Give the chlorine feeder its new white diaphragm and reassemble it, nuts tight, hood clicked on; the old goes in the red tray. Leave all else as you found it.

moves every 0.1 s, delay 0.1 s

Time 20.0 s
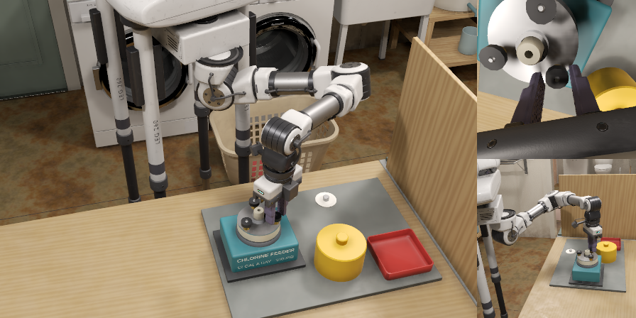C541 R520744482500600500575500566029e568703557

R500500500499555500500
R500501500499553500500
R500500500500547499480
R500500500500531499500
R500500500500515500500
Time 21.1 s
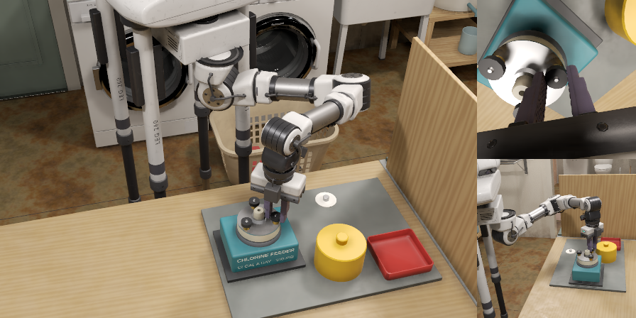C541 R520744482500600500592500461024e568709555

R500500500500454500500
R500500500500445500500
R500500500501445500500e498482506
R499500500501445501500
R499500500500445501500
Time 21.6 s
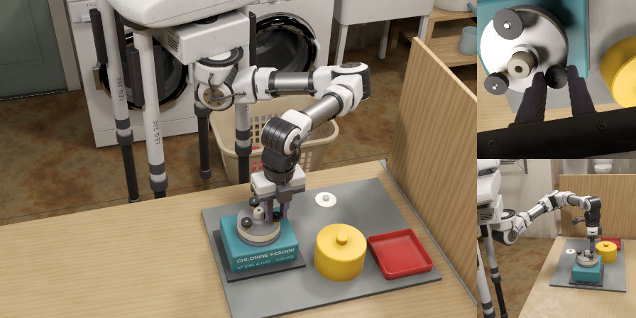C541 R520744482500600500590500544024e568702557

R499500500500445500500
R500500500500445500500
R499500500500445501500e494479506
R499500500501445501500e497491502
R499500500501445501500e499497500
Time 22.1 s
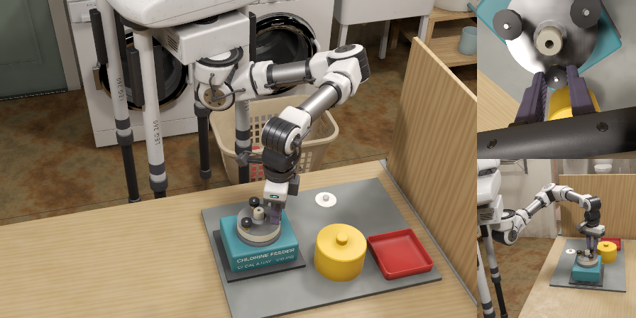C541 R520744482500600499508501600024e565692560

R499500500501444501500e501504498
R499500500501444501500e500501499
R499500499501445501500e500501499
R499500499500445501500e500500499
R499500499500445501500e501503499
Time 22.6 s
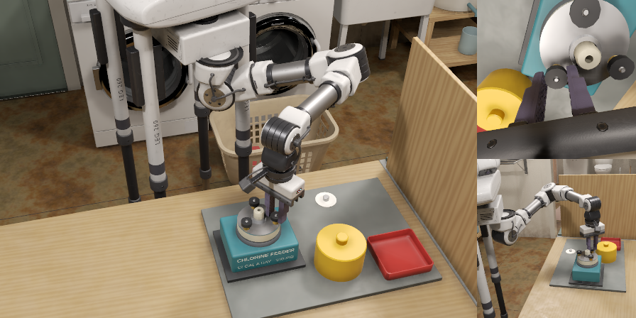C541 R520744482501600500418501558024e565692560

R500500499500445501500e501503499
R500500499500445501500e500499501
R500500499500444501500e500501500
R500500499500444501500e500502499
R500500499500445501500e501504499
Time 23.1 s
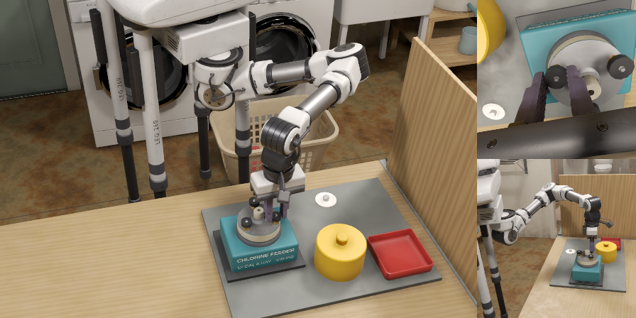C541 R520744482501600500409501459024e565692560

R500500499500445501500
R500500499500445501500e501502500
R500500499500444500500e501502500
R500500499500444500500e502504500
R500500499500445500500e500499501
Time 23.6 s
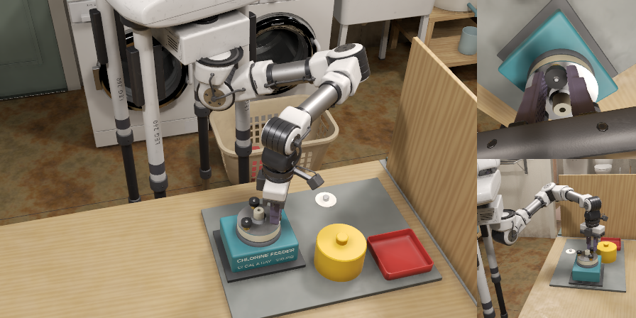C541 R520744482500600500489500401024e565692560

R500500500500445500500
R500500500500448500510
R500500500500468500506
R500500500500489500500
hold
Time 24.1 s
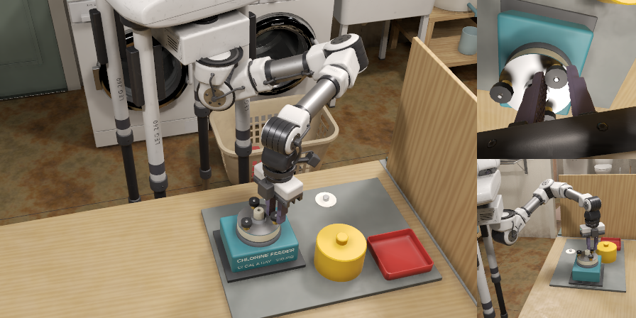C541 R520744482500600499564499423027e563686561

hold
hold
hold
hold
R500500500500523500500e505512497
R500500500500546500500
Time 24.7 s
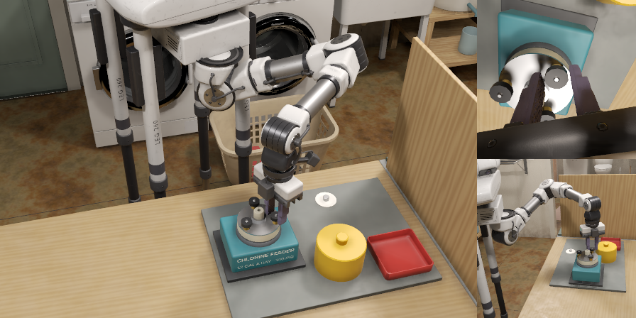C541 R520744482501600499561499421030e563686562

R500501500500554500500
R500500500500555500500
R500500500500555500500e505521494
R500500499499555500500
R500501500499555500500
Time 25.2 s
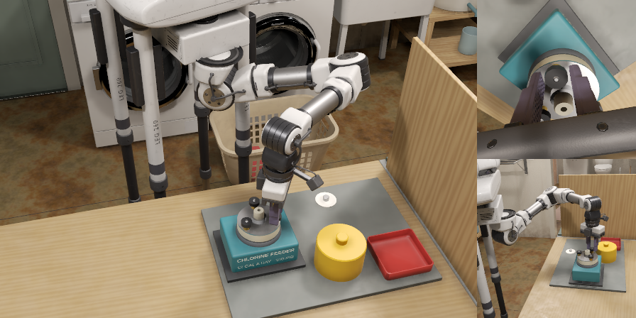C541 R520744482500600500455500411030e567699558

R500500500499555499500
R500500500500555499500e500502498
R500500500500556500500
R500500500500556500500e500499500
R500500500499555500500e500497502
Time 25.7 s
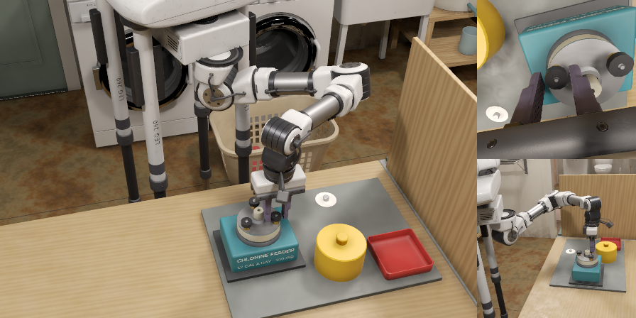C541 R520744482500600500401500483030e568703557

R500500500499555500500
R500500500500555500500e500500500
R500500500500555500500e499497500
R500500500499555499500
R500500500499555500500e500499501
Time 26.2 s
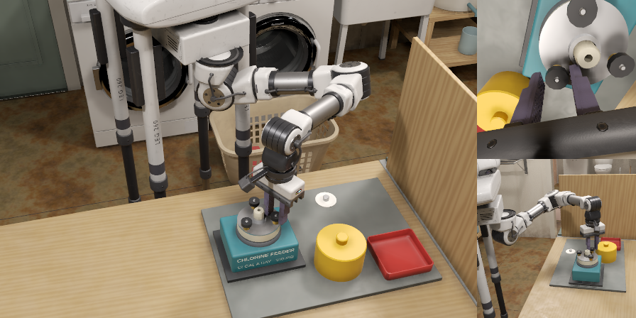C541 R520744482500600500435500576030e568702557

R500500500500555500500
R500499500500555499500e499495501
R500500500500556500500e499498499
R500500500500556500500e500501499
R500501500499555500500e500498501
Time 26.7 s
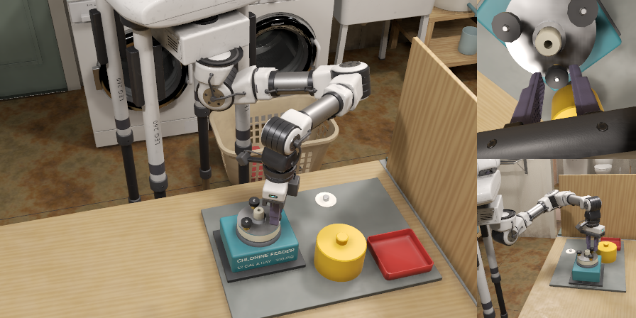C541 R520744482500600500533500594030e568702557

R500500500499555500500
R500499500500555500500e500500500
R500500500500555499500e499497500
R500500500499555499500
R500500500499553500500
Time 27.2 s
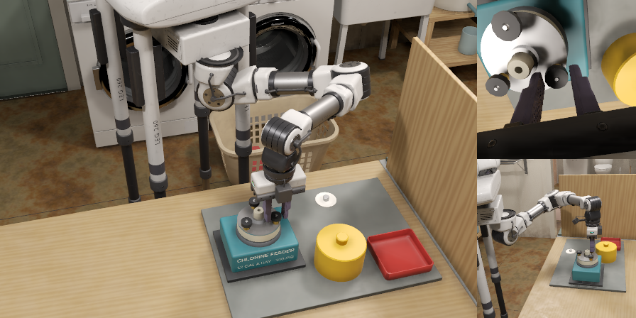C541 R520744482500600500598500520030e568702557

R500501500500547500480
R500501500500531500500
R499500500500515500500
hold
R500500500
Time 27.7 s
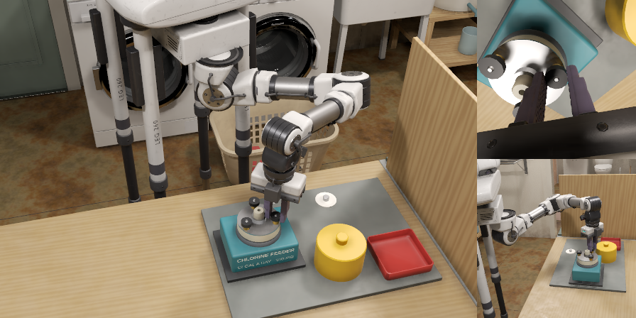C541 R520744482500600500592500461024e568708555

hold
R500500500500500500500
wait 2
R500500500500477500500
R500500500500454500500
R500500500501446500500
R500500500501445500500e497480505
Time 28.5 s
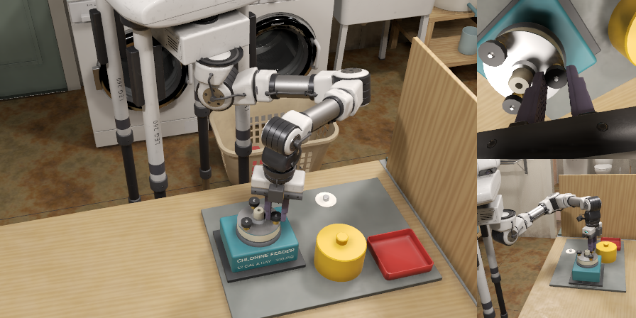C541 R520744482500600499600500494023e568705556

R500500500501445500500
R499500500500445501500
R499500500500444501500
R499500500500445501500
R499500500500445501500e497489504
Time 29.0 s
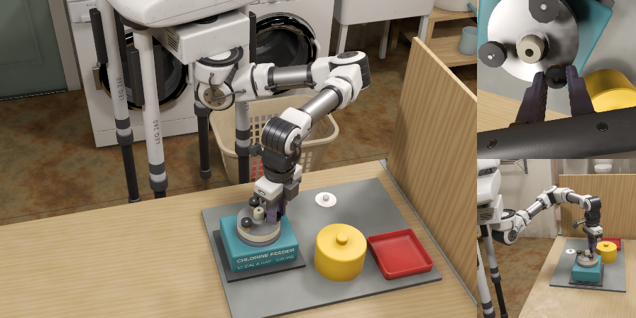C541 R520744482500600500556500583023e566695559

R499500500500445501500e498495501
R499500500500445501500e500502499
R499500500500445501500e500502499
R499499499500445501500e499498500
R499499499500444501500e500501499
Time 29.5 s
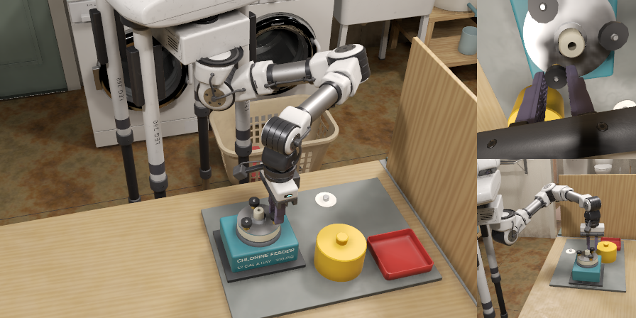C541 R520744482500600500458501591023e565692560

R499500499500444501500e500501499
R499500499500445501500e501503499
R499500499500445501500e500501499
R499500499500445501500e501504499
R500500499500445501500
